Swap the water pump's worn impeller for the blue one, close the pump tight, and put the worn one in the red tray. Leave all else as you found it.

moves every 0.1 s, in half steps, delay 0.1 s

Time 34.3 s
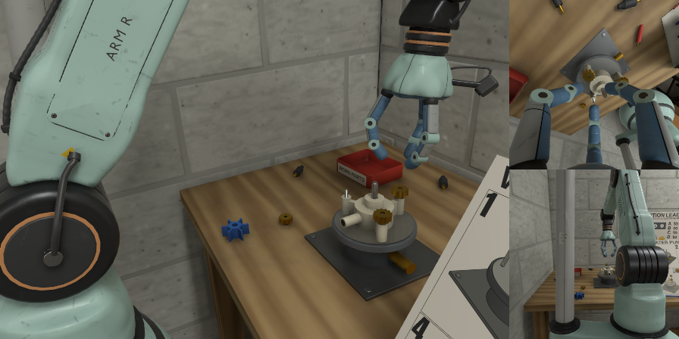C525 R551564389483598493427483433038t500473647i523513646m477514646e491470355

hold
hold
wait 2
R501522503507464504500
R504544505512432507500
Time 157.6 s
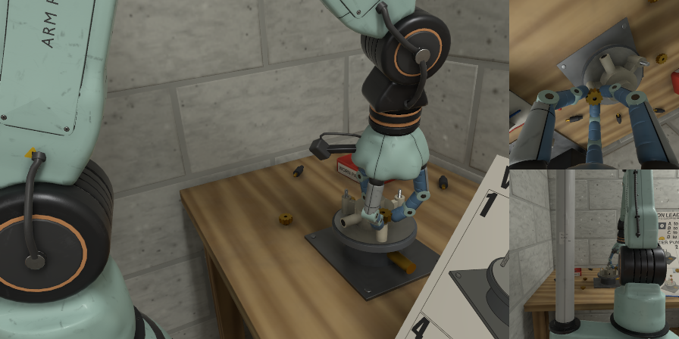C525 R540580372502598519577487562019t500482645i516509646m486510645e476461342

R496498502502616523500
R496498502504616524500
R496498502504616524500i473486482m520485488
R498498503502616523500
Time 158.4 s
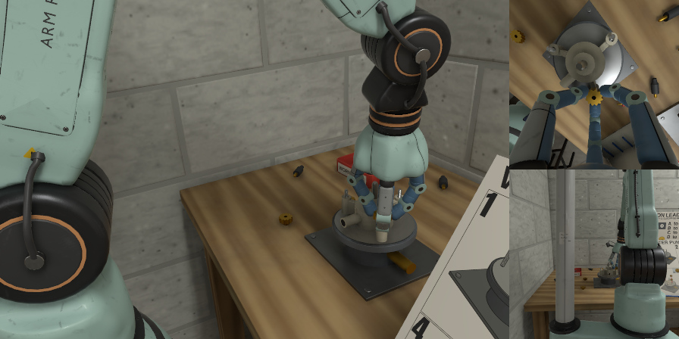C525 R540579372502598519548516414019t500482646i516509646m486510644e476461342

R498500503502618523500
R498500503502618523500
R498500503502616523500
R498500503502614523500
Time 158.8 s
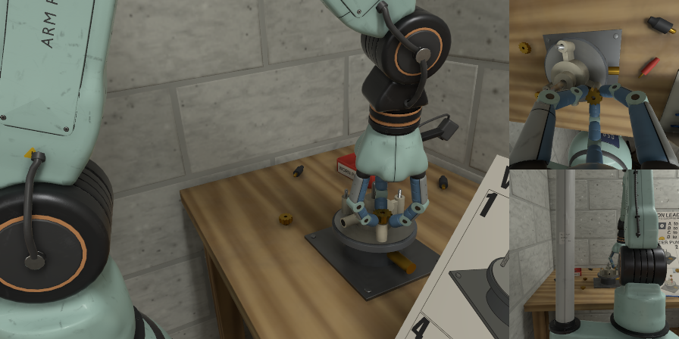C525 R540579372501598518462518409019t500482646i515509646m486509645e476461342

R498500503502616523500
R498502503503608521500
R500502504501570513500
hold
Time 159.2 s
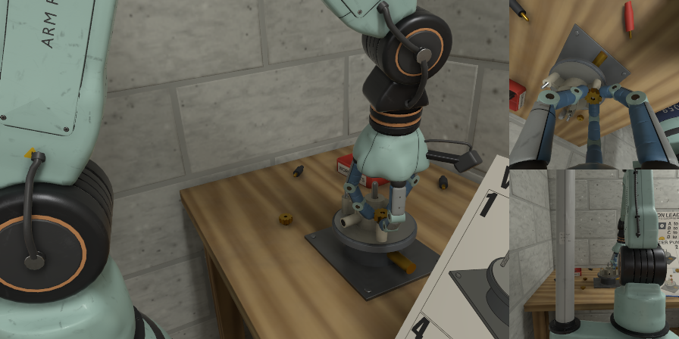C525 R540579372501598519407508465019t500481646i514509645m485508646e476461342

R500500504502504501500t500521489i475487484m522486485
hold
hold
R498500503t500516492i481489489m517489490
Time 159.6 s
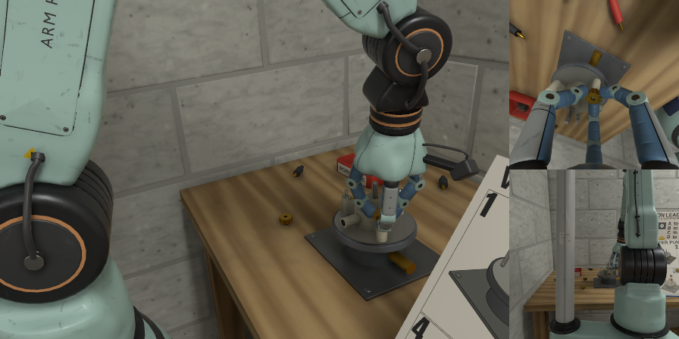C525 R540579372501598519405507470019t500482646i514509645m484508646e476461341

R499496502501492498500t500505498i493496497m506496497
R499488502501454491500t500499500i501500500m499501500
R500480500501414484500t500497500i503501500m498502500
R498484499501396479500t500496499i503501499m497502499
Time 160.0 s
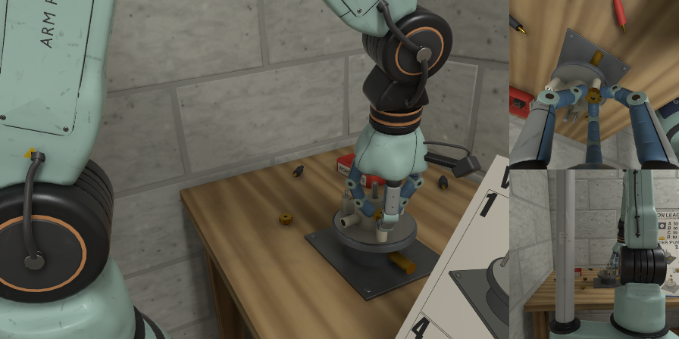C525 R540578372501598519414511449024t500480647i516511646m483509647e475461341

R498494499499394478500m497502500
R500500500499396478500t500499500m498501500
R502500501498394480500t500499501i502501501m498501501
R500500500498394480500i502501501
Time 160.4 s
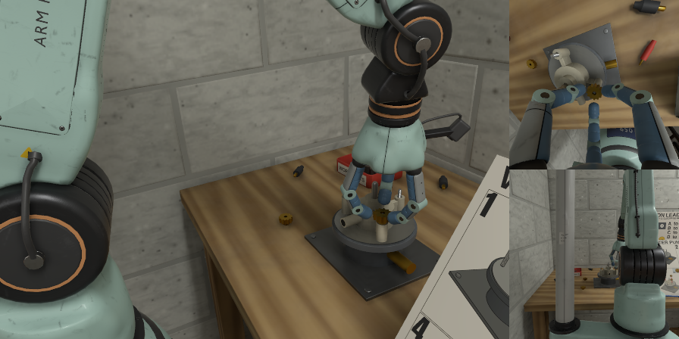C525 R539577372502598519468519407029t500477646i518511645m480511646e474460341

R500500500501394479500i503501501m499501500
R500500500501394479500
R500500500498394480500
R500500500498394480500
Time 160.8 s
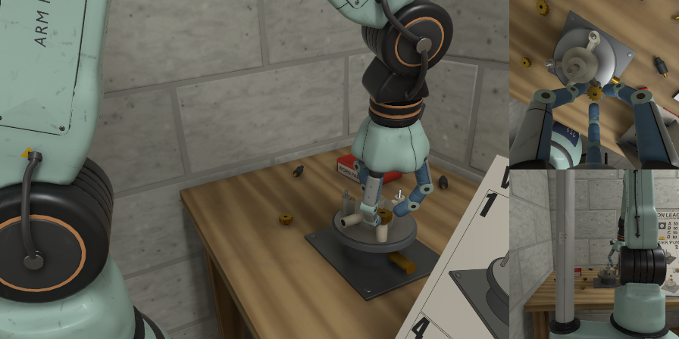C525 R539577372501598520556516418032t500476647i520512646m479512647e474460341

R500500500499396478500
R500500500499394478500
R500500500498394480500
R502504501498392480500
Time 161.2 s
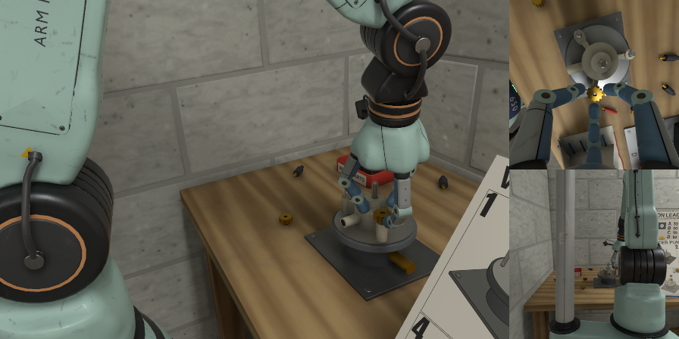C525 R539577372502598519596504472032t500476647i521512646m479512646e474460341

R502508501500394481500
R501512503500394481500
R501514503500400481500
R499512502499438487500i501500501
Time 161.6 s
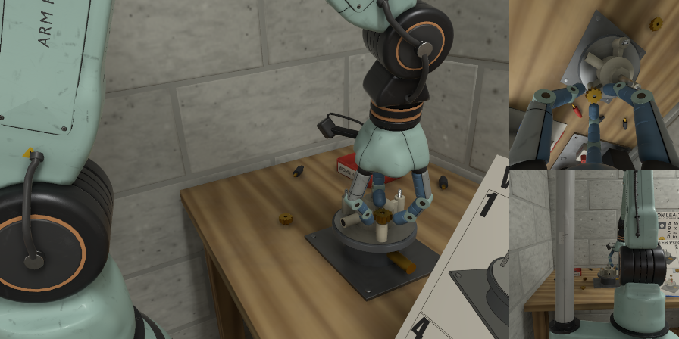C525 R540578372501598520586489549032t500476647i520512646m479512646e475461341

R499506502499478494500
hold
hold
R499498497500502500500t500506500i495497500m504498500
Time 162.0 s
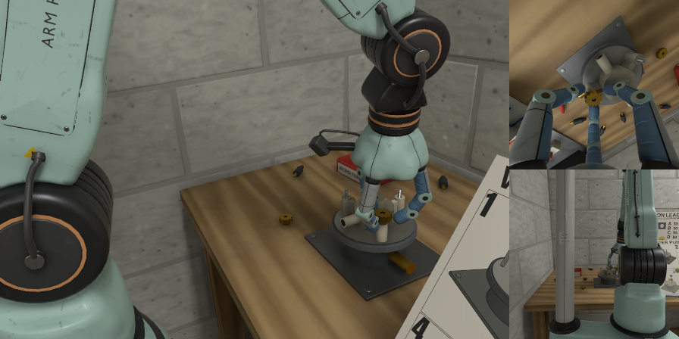C525 R540580373501598519569485571032t500476647i521512647m479512646e476461342

R499498497502504501500
R500498500501506503500t500506500i495497500m504498500
R500500500501512503500t500501500m501500500
R500500500499550509500t500507497i492495496m508495496
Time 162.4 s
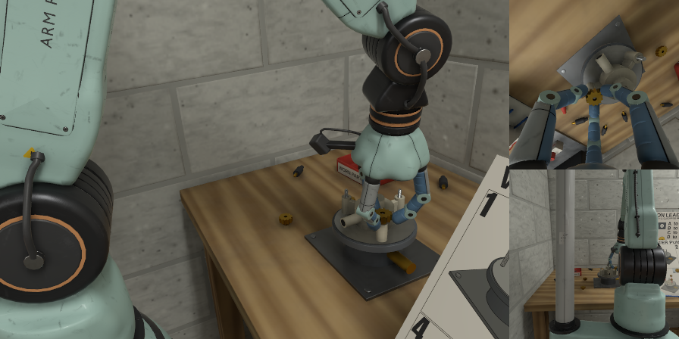C525 R540579372501598520571486569024t500481647i517510647m482511647e476461341

R500500500501590517500t500513494i486492492m515491492
R500500500501610522500t500517491i480489487m520487488
R500500500501612522500t500518490i478489486m521486486
R500500500501614522500t500519489i476488484m522484485
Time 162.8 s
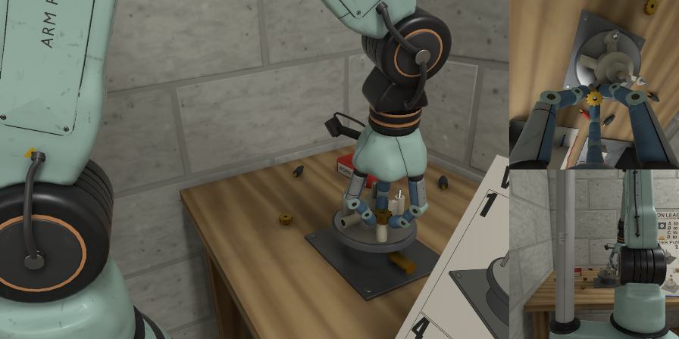C525 R540580372501598519599497510020t500483646i516508646m484511646e476461341

R500498500502614523500t500520489i475488484m523484485
R499498502502614523500i475488483m522484485
R497498501501612522500
R497498501501614522500
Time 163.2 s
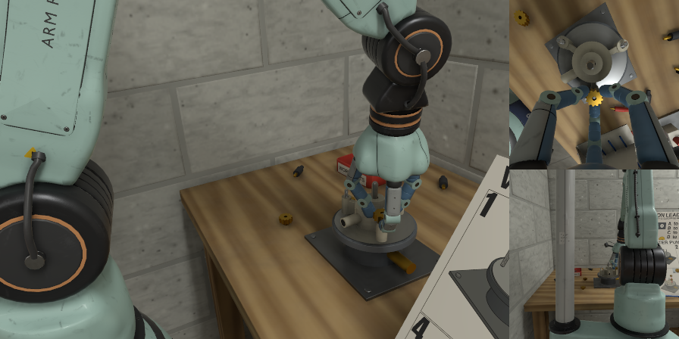C525 R540580372502598519565513425019t500483646i515508645m485510645e476461342

R497500501502614523500
R497500501502614523500
R497498501502614523500i476489485
R497498501502614523500
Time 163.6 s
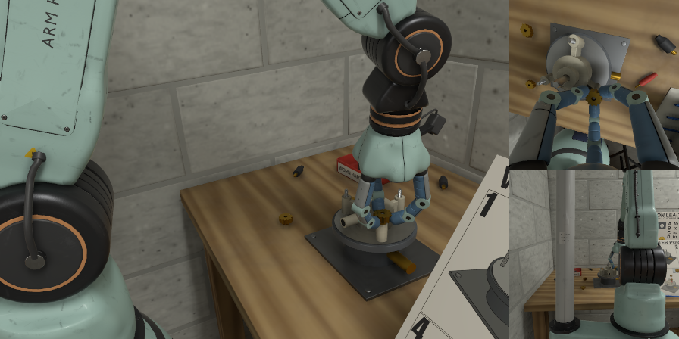C525 R540580372502598519495519402019t500483646i515508644m484509645e476461342

R497498501502614523500
R496498502502612523500
R496500502501606522500i477489487
R496500502500566514500
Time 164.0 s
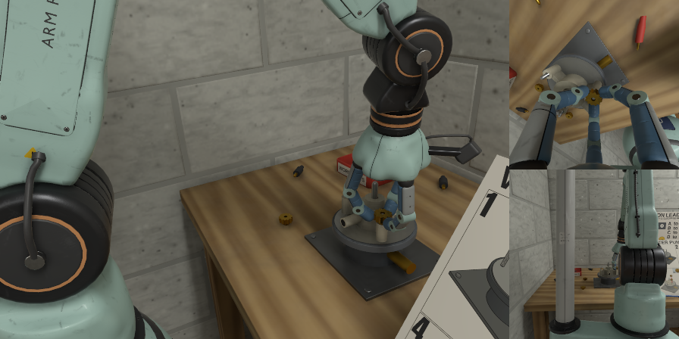C525 R540580372502598519421513440019t500483646i514508644m484509646e476461341

R496498502501524506500
Rt500521488i478489488
hold
Rt500516492i483492492m519488489
Rt500506498i494497498m507496497
R496494502501492498500t500499500i501500500m499501500
